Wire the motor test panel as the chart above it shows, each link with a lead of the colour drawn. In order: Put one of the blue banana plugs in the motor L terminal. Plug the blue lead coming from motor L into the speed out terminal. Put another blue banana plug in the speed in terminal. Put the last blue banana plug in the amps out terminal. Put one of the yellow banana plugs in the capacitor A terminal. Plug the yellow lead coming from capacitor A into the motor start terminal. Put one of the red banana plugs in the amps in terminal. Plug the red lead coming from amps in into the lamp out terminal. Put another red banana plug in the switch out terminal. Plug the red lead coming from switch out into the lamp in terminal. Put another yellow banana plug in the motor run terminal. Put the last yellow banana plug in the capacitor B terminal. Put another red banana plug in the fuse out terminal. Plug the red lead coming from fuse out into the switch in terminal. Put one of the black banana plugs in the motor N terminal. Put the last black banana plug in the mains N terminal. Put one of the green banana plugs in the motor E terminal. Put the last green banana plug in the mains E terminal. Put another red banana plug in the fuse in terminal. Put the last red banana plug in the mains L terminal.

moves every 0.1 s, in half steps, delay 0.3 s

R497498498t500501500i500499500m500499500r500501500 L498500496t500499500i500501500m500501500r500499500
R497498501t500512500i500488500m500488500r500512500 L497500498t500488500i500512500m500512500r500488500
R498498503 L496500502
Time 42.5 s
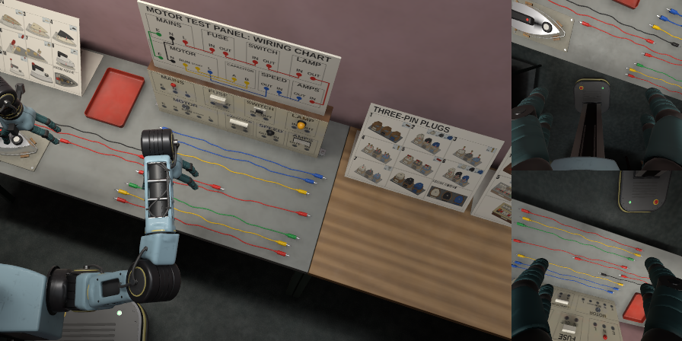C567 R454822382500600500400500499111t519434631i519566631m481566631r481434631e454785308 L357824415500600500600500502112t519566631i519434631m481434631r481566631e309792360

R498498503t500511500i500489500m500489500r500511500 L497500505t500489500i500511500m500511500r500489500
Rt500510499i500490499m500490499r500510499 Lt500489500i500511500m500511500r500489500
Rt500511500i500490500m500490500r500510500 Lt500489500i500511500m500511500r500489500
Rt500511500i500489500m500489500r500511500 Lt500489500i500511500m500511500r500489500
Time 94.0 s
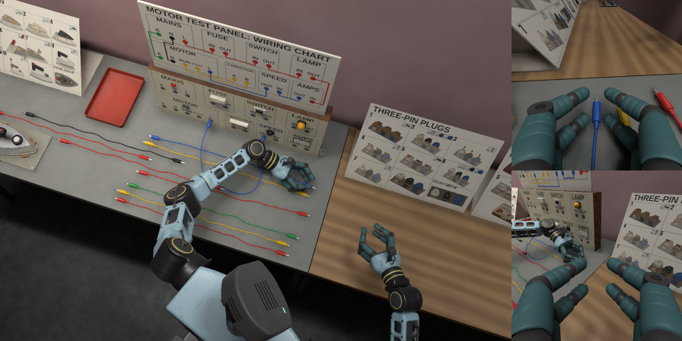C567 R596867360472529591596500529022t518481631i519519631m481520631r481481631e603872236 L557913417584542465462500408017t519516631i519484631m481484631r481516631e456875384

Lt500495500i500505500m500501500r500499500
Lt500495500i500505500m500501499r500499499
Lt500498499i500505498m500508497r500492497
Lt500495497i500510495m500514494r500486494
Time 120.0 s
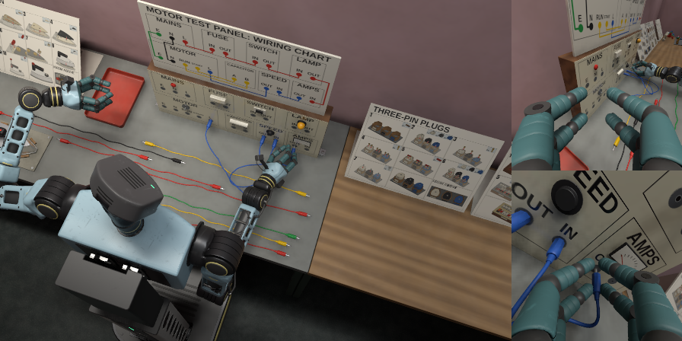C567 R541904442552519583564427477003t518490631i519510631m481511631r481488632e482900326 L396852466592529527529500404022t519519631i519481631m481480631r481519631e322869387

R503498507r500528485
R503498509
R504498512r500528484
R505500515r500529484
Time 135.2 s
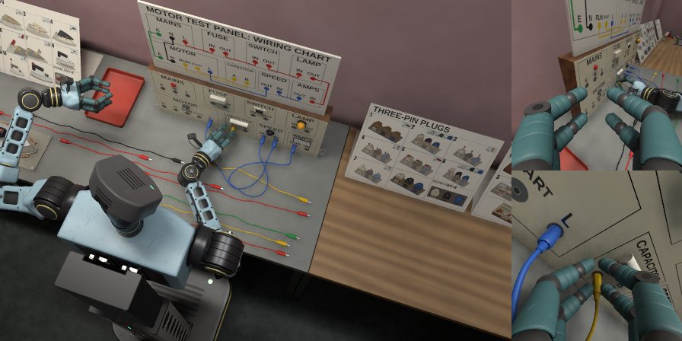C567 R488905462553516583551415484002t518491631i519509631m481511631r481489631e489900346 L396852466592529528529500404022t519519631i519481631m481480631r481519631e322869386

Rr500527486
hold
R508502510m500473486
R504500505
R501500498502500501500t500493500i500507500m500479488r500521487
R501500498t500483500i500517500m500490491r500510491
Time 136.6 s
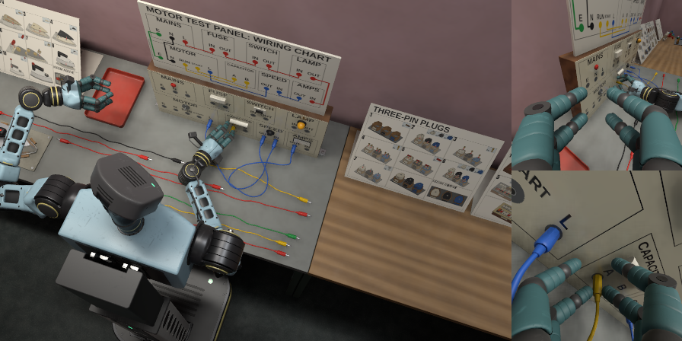C567 R488905463553517583551416484035t518474631i519525631m481514626r481487626e489900346 L396852467592529527529500404022t519519631i519481631m481480631r481519631e322869386

R484486466501496503500m500509504r500490504
R482472447505484515500m500508503e522506445
R484458437507472529500m500505502r500494502e542504425
R496448437510462540500r500496502e566500419
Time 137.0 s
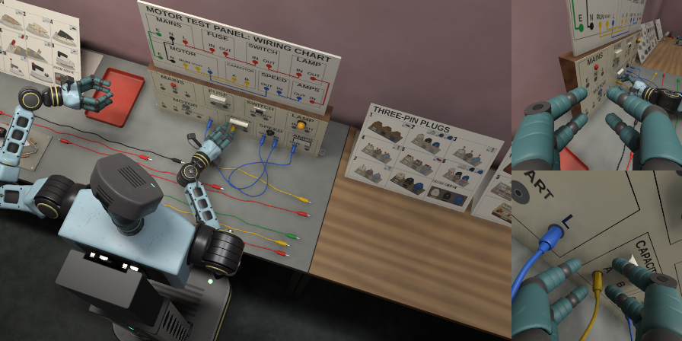C567 R487904461553517583552416484035t518474631i519526631m481519628r481480628e488900345 L396852467592529527529500404022t519519631i519481631m481480631r481519631e322869386

R509444446508458546500e582490427
R523444458507456548500r500500501e605480442
R532444466504456548500r500501500
R539446473500454548500
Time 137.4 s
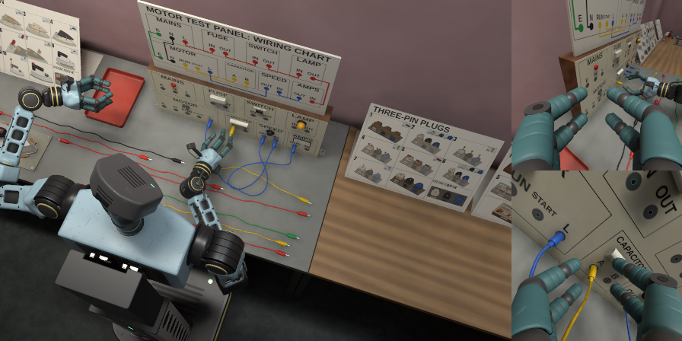C567 R484898451535522591567427491036t518474631i519526631m481525630r481473631e494900334 L396852466592529527529500404022t519519631i519481631m481480631r481519631e322869386

R545446475497454548500
R553448478494454546500
R561448476491456547500
R570448474487456544500
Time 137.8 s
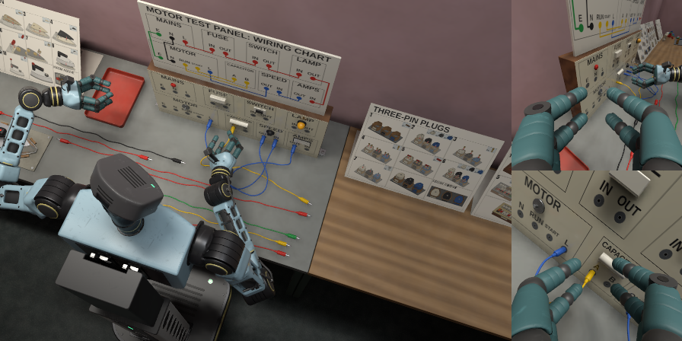C567 R489889445503526596585449511036t518474631i519526631m481525631r481473632e514896325 L396852467592529527529500404022t519519631i519481631m481480631r481519631e322869386

R574450472485460541500
R561460480490474527500e599316496
R540476490e539410495
Re498498492
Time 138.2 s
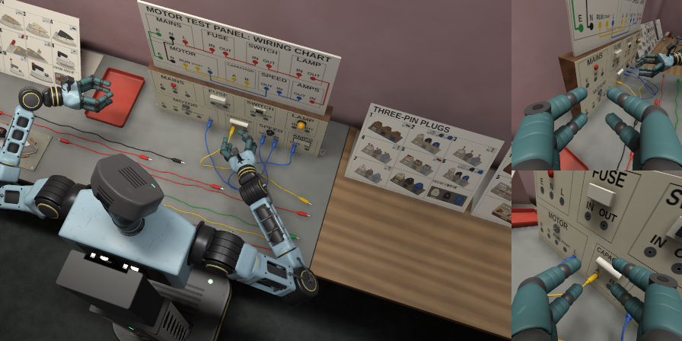C567 R498881441470529591589474538036t518474631i519526631m481526631r481474631e543875322 L396852467592529527529500404022t519519631i519481631m481480631r481519631e322869386

R506496499501500503500e480544487
Re467568485
Re457582486
Re444592487
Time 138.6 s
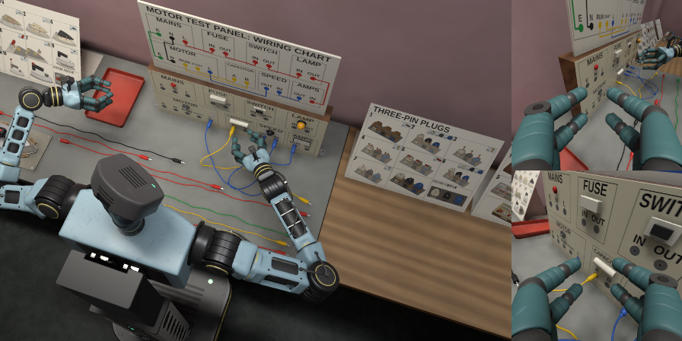C567 R503877439460529587587484546036t518474631i519526631m481526631r481474631e554854321 L396852467592529527529500404022t519519631i519481631m481480631r481519631e322869386

R502498497500498500500t500503500i500497500m500498500r500504499e434594490
R529490478494490508500t500505500i500496500m500496500r500506499e450560481
R563474455488478518500i500496500e474522474
R589460422487474523500t500504500i500496500m500496500r500505500e482498455
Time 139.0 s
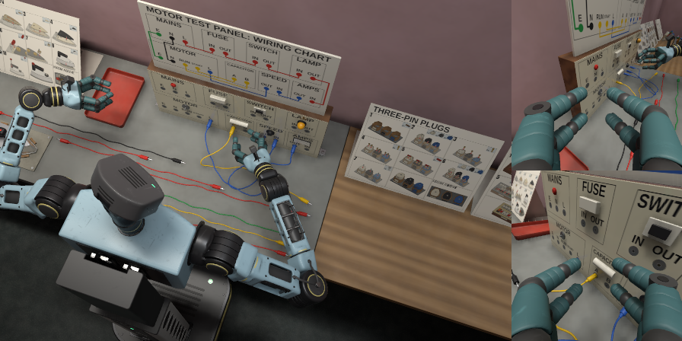C567 R504877439460529587588484546036t518474631i519526631m481526631r481474631e548866318 L396852467592529527529500404022t519519631i519481631m481480631r481519631e322869386

R600452398490478522500t500502500m500498500r500502500e475496443
R590458385494486513500t500510497i500485496m500486496r500514496
R576466385t500502499i500496499m500497499r500503499
R553478405499496502500t500510497i500485495m500485495r500515495
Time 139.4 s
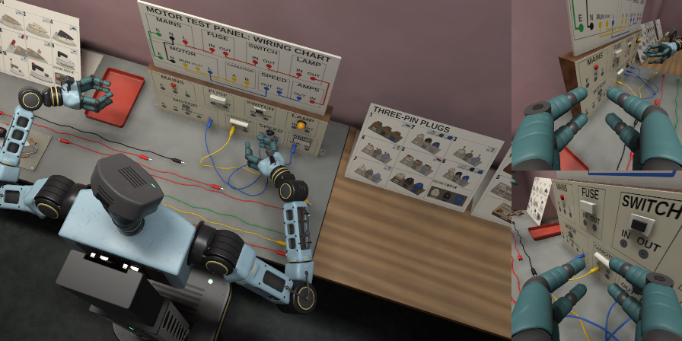C567 R514873431448530580583496556026t518479631i519522631m481521630r481479631e541873313 L396852467592529527529500404022t519519631i519481631m481480631r481519631e322869386

R534486434t500496502i500505502m500505502r500494502
R517492463t500496502i500506502
R508496484
hold
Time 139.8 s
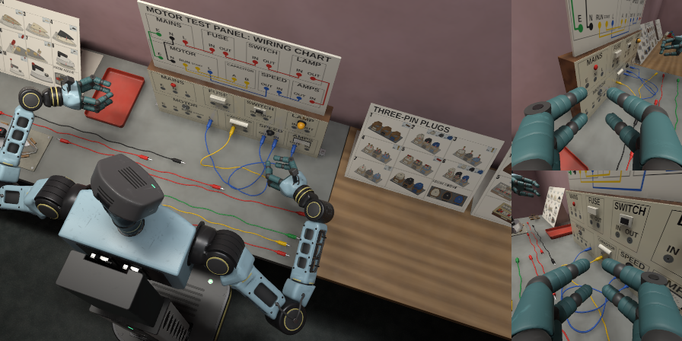C567 R527868412443528577581500559009t518486629i519512628m481512628r481489628e533874302 L396852466592529527529500404022t519519631i519481631m481480631r481519631e322869386

hold
hold
hold
hold
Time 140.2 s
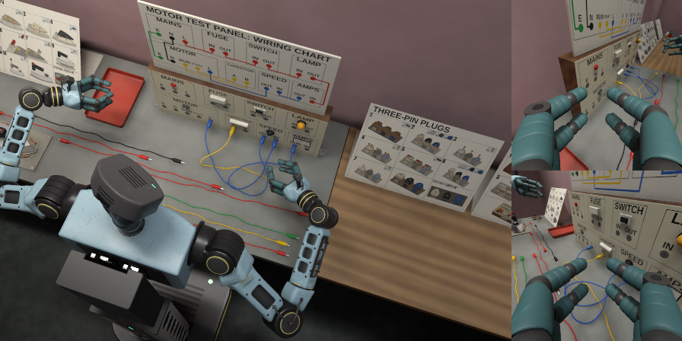C567 R529867409443529577580500560022t518481631i519519631m481519631r481481631e531875300 L396852467592529527529500404022t519519631i519481631m481480631r481519631e322869386

R498500499
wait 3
B498498500
B491491500
B479481500
B468471500
B462465500
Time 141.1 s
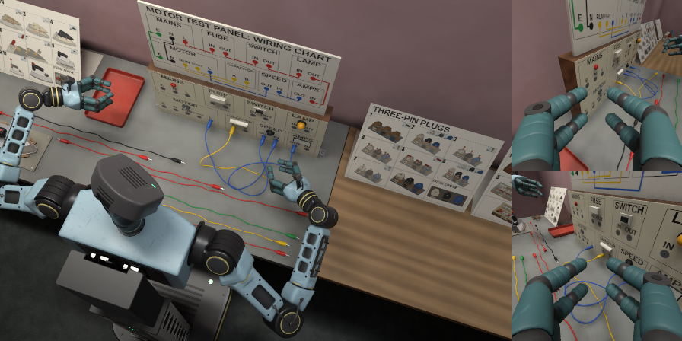C567 R529867409443529577580500560022t518481631i519519631m481519631r481481631e531875300 L397852466592529527529500404022t519519631i519481631m481480631r481519631e322869386

B460463500
B463467500
B471474499
B482484499
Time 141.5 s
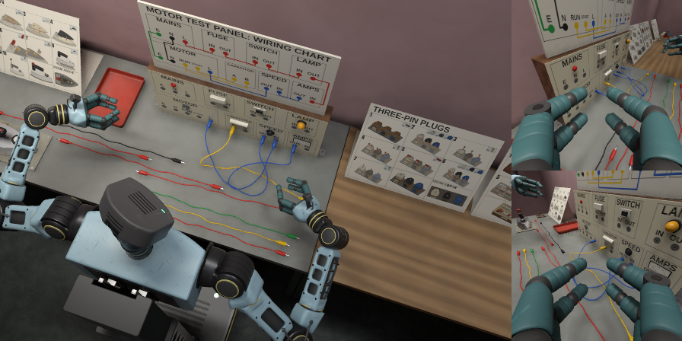C567 R536867391443528577580500560022t518481631i519519631m481519631r481481631e537875285 L404852448592529527529500404022t519519631i519481631m481480631r481519631e329869371

B493492500
B500492500
B502484500
B501473500
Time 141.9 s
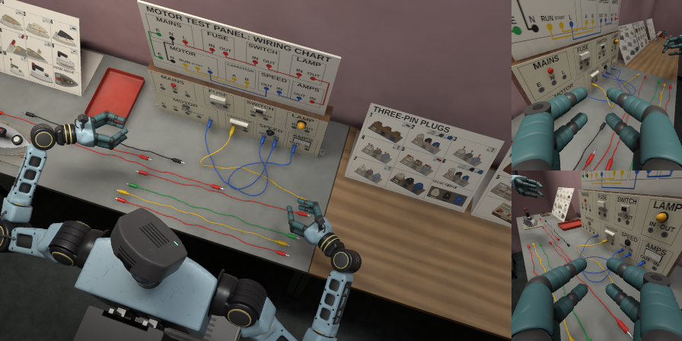C567 R543867378443528577580500560022t518481631i519519631m481519631r481481631e545875270 L411851435592529527529500404022t519519631i519481631m481480631r481519631e336869356

B500463500
B499454500
B499447500
B500441500
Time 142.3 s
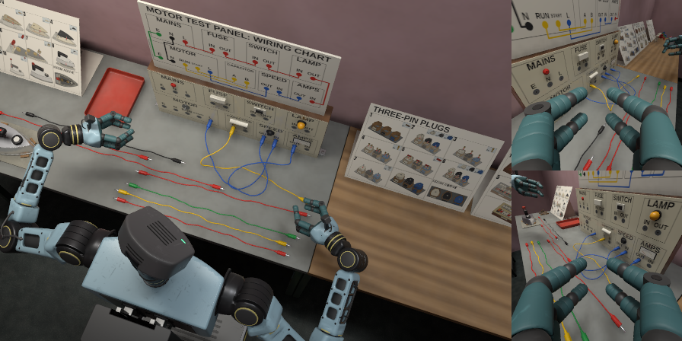C567 R549867377443529577580500560022t518481631i519519631m481519631r481481631e551875268 L417852434592529527529499404022t519519631i519481631m481480631r481519631e342869354

B500437500
B500433500
B500432500
B500432500
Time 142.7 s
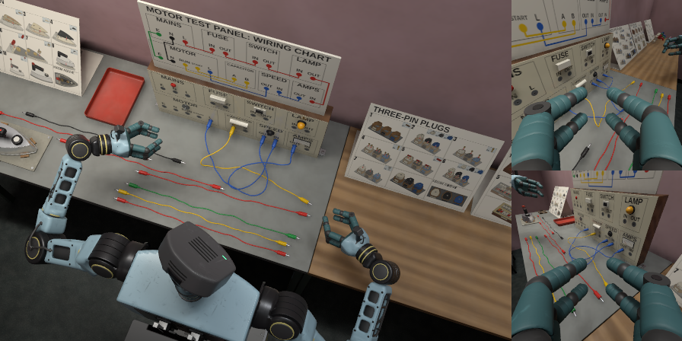C567 R569867370443529577580500560022t518481631i519519631m481519631r481481631e571875261 L437852427592529527529500404022t519519631i519481631m481480631r481519631e363869347

B500435499
B500438499
B500443500
B500449500
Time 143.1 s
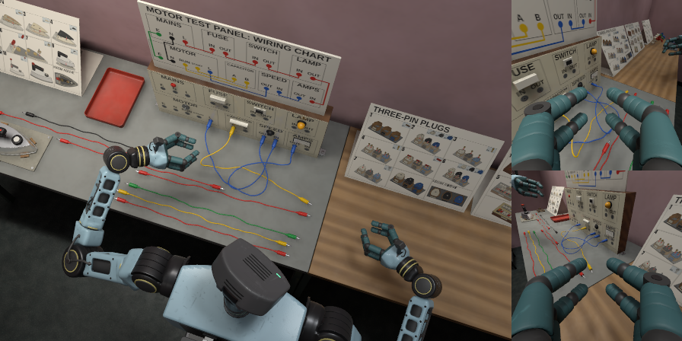C567 R596867361443529577580500560022t518481631i519519631m481519631r481481631e599875252 L464852418592529527529500404022t519519631i519481631m481480631r481519631e390869338

R496498499 B500457500
B500466500
B500476500
B500486500
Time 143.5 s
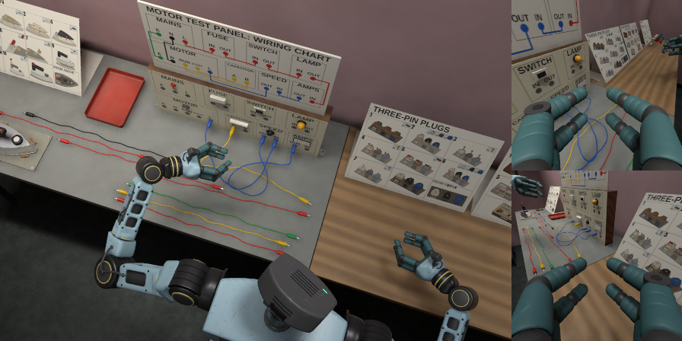C567 R622867352443529577580500559022t518481631i519519631m481519631r481481631e622875244 L490852409592529527528500404022t519519631i519481631m481480631r481519631e413869330

hold
hold
hold
hold
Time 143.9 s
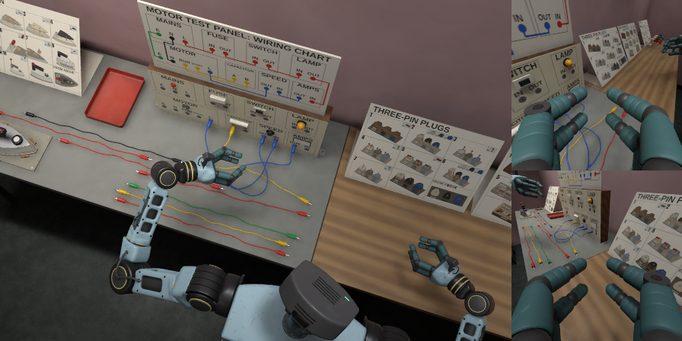C567 R631867349443529577580500560022t518481631i519519631m481519631r481481631e632875240 L499852406592529527529500404022t519519631i519481631m481480631r481519631e424869327

hold
L512514496
L524532497
L550560497499508502500
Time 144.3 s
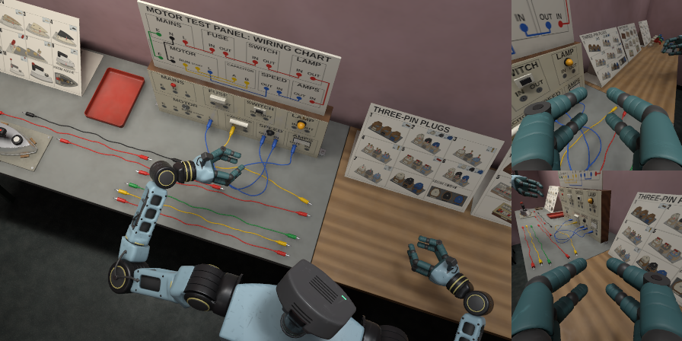C567 R630867350443529577580500560022t518481631i519519631m481519631r481481631e632875240 L498852407592529527528500404022t519519631i519481631m481480631r481519631e424869327

L576580497499516502500
L599590496499530504500
L610590496500540507500
L612586497501548510500
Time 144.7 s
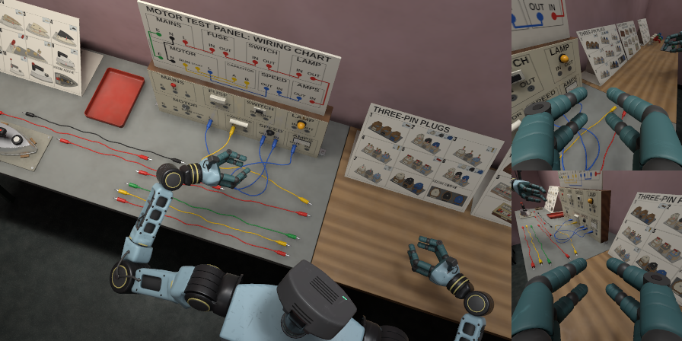C567 R630867349443529577580500559022t518481631i519519631m481519631r481481631e632875240 L504859406592529525526500403022t519519631i519481631m481480631r481519631e424870327

L612584497501552510500
L610582496501554510500
L610580496502556511500
L607580494504556512500
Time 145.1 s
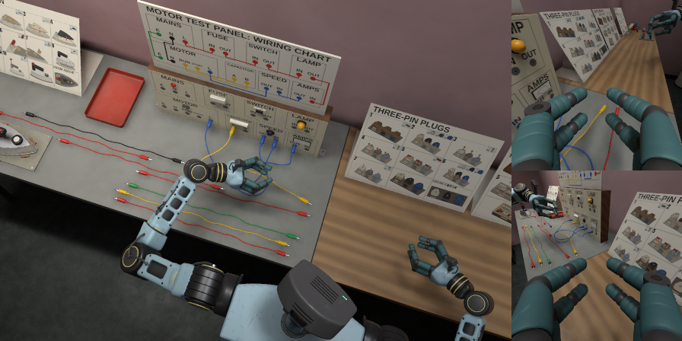C567 R630867349443529577580500559022t518481631i519519631m481519631r481481631e632875240 L520872406595532506506500400022t519519631i519481631m481480631r481519631e430872338

L603584493505554511500
L588586491505548511500
L571584490504540508500
L547570490504526505500
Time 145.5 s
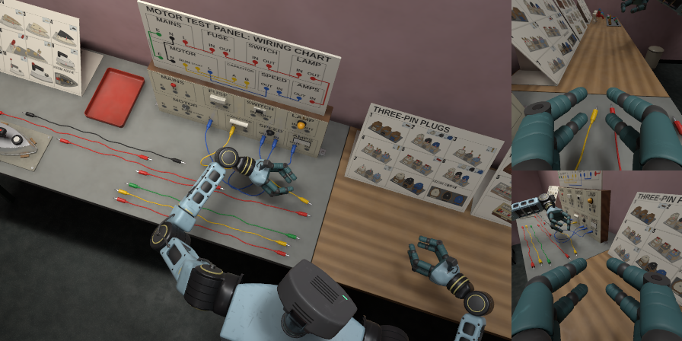C567 R630867349443529577580500559022t518481631i519519631m481519631r481481631e632875240 L541889405588538472469500405022t519519631i519481631m481480631r481519631e449877355

L526552493
L509530497
L502514497502500501500
hold
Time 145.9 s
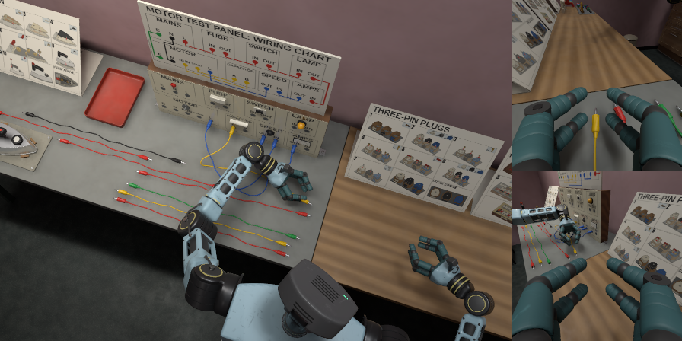C567 R630867349443529577580500559022t518481631i519519631m481519631r481481631e632875240 L553903404578541453449500414022t519519631i519481631m481480631r481519631e469877364

hold
hold
L496508499i500502500m500501500r500499500
L494518501501498503500t500494498i500510497m500510497r500490497
L494528501t500499500i500502500m500502500r500498500
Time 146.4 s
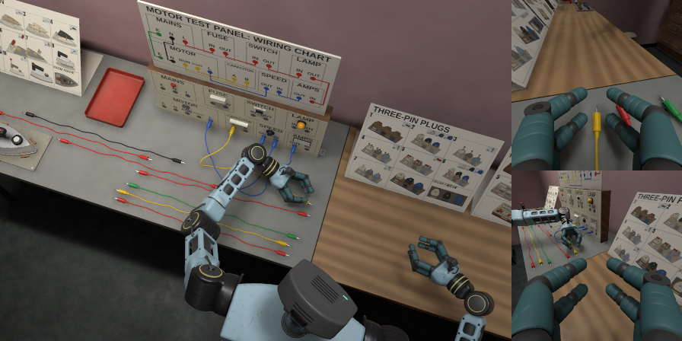C567 R630867349443529577580500559022t518481631i519519631m481519631r481481631e632875240 L554906403578542453448500414022t519519631i519481631m481480631r481519631e471877364

L497530501t500491497i500513495m500513495r500487495
L497526501t500501501i500497501m500498501r500502501
L498518499r500503501
L498510499
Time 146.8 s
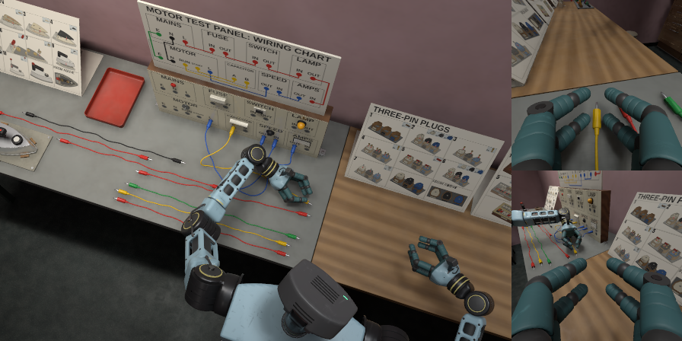C567 R630867349443529577580500559022t518481631i519519631m481519631r481481631e632875240 L553908404578543454449500414016t519517630i519485630m481484630r481516630e471877364

Lr500505502
Lr500502501
Lt500495500i500504500m500504500r500496500
Lr500495500
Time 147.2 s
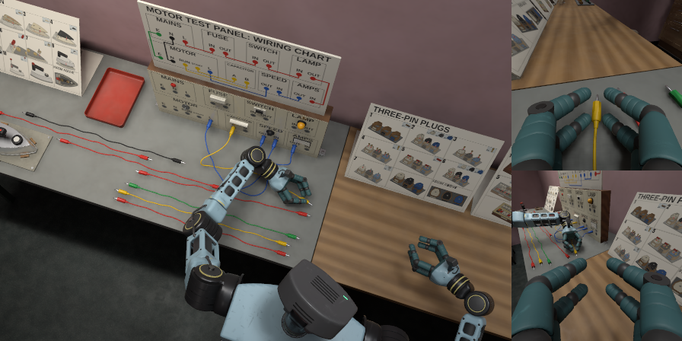C567 R630867349443529577580500559022t518481631i519519631m481519631r481481631e632875240 L553912404578543454449500414016t519516631i519485631m481485630r481515630e473878363

Li500505500r500495500
Lt500495500i500505500m500504500r500495500
Lt500495500i500505500m500499500r500499500
Li500505500
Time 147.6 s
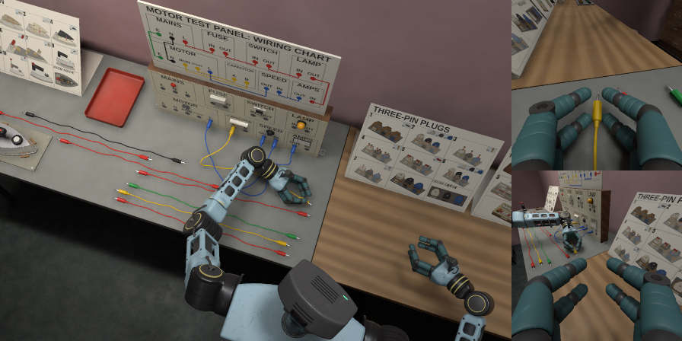C567 R630867349443529577580500560022t518481631i519519631m481519631r481481631e632875240 L553913404578543454449500414012t519513631i519486631m481486631r481515631e473878364

Lt500495500i500505500m500499500r500500499
Lt500496500i500505500
Lt500498499i500503498m500505498r500494498
Lt500500499i500501499m500505499
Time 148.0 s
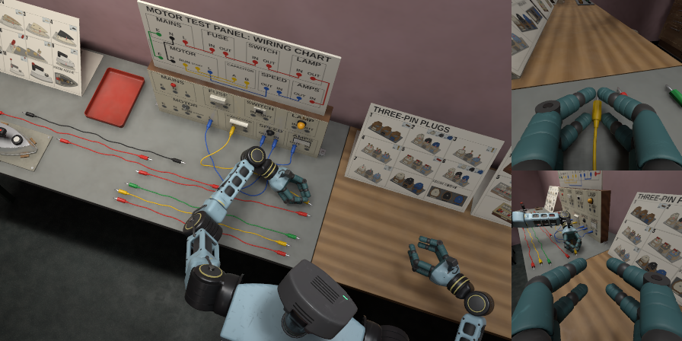C567 R630867349443529577580500559022t518481631i519519631m481519631r481481631e632875240 L553913404577543454449500414000t519508631i519492631m481486631r481514632e473878364

Lt500502499i500499499r500495499
Lt500503500i500498500m500504500r500497500
Li500498500
Lm500505500
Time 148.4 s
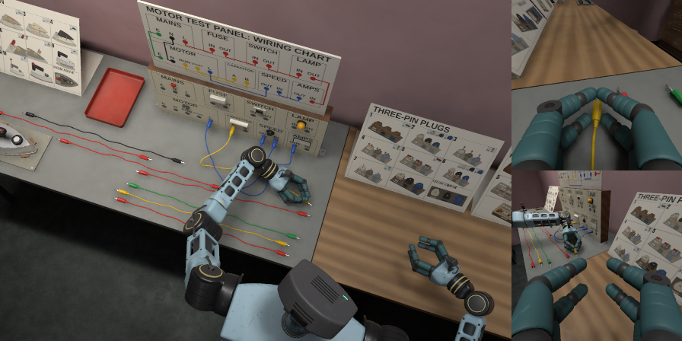C567 R630867349443529577580500560022t518481631i519519631m481519631r481481631e632875240 L553913404578543454449500414000t519507631i519493631m481487631r481512631e473878364

Lr500496499
Lm500506499
Lm500506498r500495499
Lm500507498r500494499
L498498496
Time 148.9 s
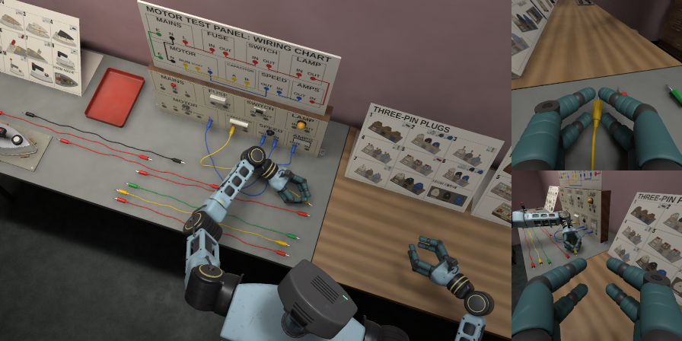C567 R630867349443529577580500560022t518481631i519519631m481519631r481481631e632875240 L553912404578543454449500414003t519509631i519491631m481487632r481513632e473878364

L494480498m500508497r500493498
L487458501499496502500
L470428506497482501500m500509496r500492497
L447408508492464502500
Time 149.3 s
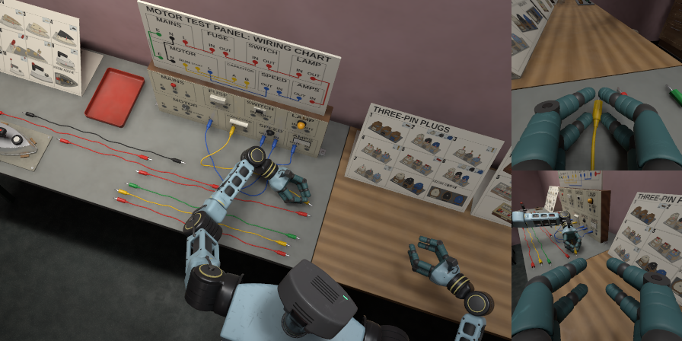C567 R630867349443529577580500559022t518481631i519519631m481519631r481481631e632875240 L553912404578543454449500414003t519509631i519491631m481487632r481512632e472878363

L423402512490452501500m500509496r500491496
L405408517487444498500m500509496
L395420522485442497500m500510496r500490496
L389434527486440496500r500490496e386470437
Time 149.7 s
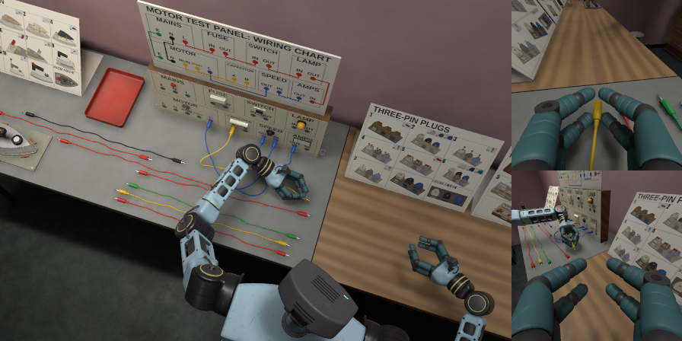C567 R630867349443529577580500560022t518481631i519519631m481519631r481481631e632875240 L549903405581544461457498410003t519509631i519491631m481488632r481512632e464878361

L385446532486440496500
L385456537487440494500m500511495r500489495
L383466540487440491500
L381476546487438491500m500512495r500488495
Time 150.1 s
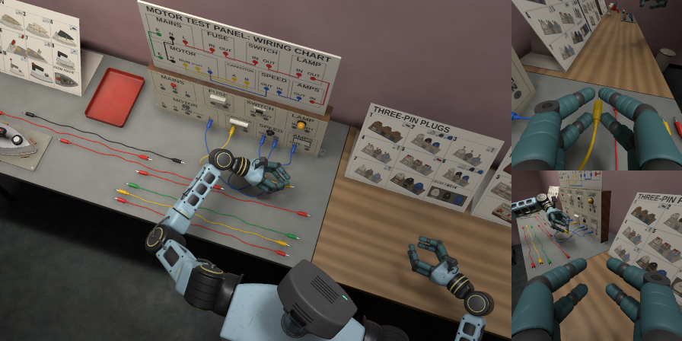C567 R630867349443529577580500560022t518481631i519519631m481519631r481481631e632875240 L532888409590542488491491401003t519509631i519491631m481488632r481512632e443875351

L379488549488438492500
L379496552489438491500m500513495r500488495
L382504556491440489500m500513494
L381512561492440490500m500514494r500487495
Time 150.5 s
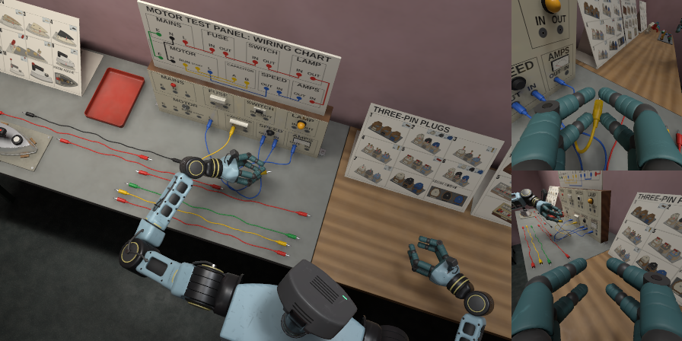C567 R630867349443529577580500560022t518481631i519519631m481519631r481481631e632875240 L512882417591538518526483405003t519509631i519491631m481488632r481512632e428869339

L383522564492440490500
L386530568493438488500e494504472
L388538572494438487500m500515494r500486494
L393546575496440488500
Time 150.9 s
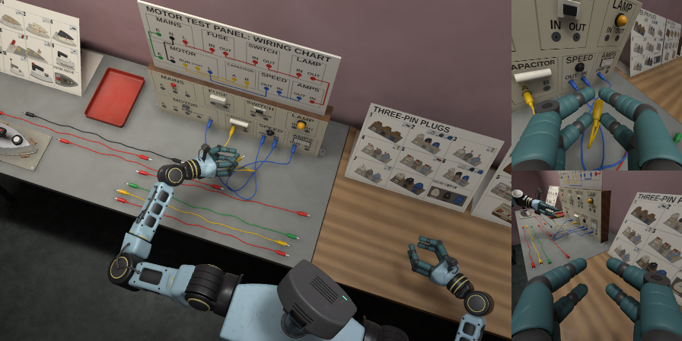C567 R630867349443529577580500560022t518481631i519519631m481519631r481481631e632875240 L492882427581535546556474421003t519509631i519491631m481488632r481512632e423867329

L398556582496440488500m500516493r500485494
L408564585498442489500
L422566585499448490500r500485493
L441564579500458493500m500516493r500484493
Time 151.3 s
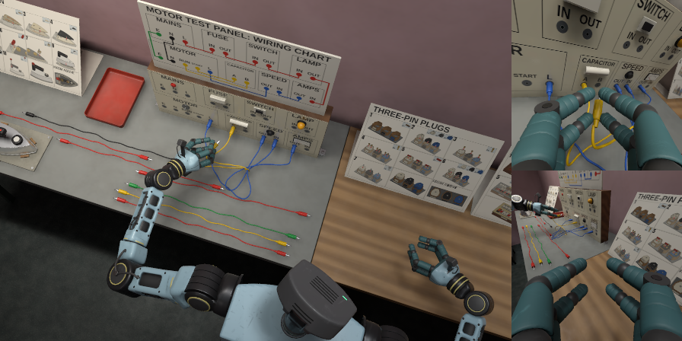C567 R630867349443529577580500560022t518481631i519519631m481519631r481481631e633875240 L475887438566532568575468442003t519510631i519490631m481488632r481512632e423869326

L465552563501472496500m500517492
L484538547
L492522526r500483492
L498512511m500518492
